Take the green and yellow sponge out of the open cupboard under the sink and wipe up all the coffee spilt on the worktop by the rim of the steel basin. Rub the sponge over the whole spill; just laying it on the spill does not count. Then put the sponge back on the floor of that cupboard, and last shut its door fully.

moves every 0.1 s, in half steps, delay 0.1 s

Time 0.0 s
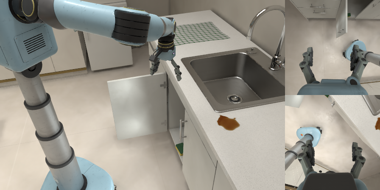C537 R513648477499600500582501443104e485561409 L383648644543590499512493401104e321620579

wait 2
R501506502502500499500
R504514507507500498500
R509524513512500495500
R512532517514500493500
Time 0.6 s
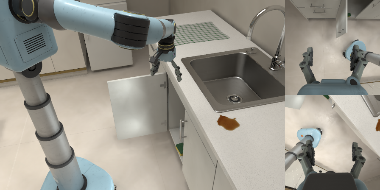C537 R515652479502600506582502443104e484565407 L383648644543590499512493401104e321620579

R513540522517500490500
R515548531521500489500
R514554536524500487500 L498498500
R510558544525500483500
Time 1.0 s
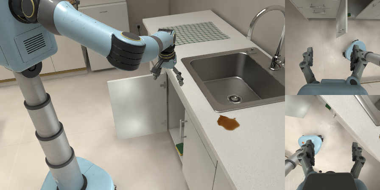C537 R517661484508598519582504443104e478583405 L383648644543590499512493401104e321620579

R504560550525500481500
R498562559525502481500
R492560564525502483500
R485558568523502483500 L500500500
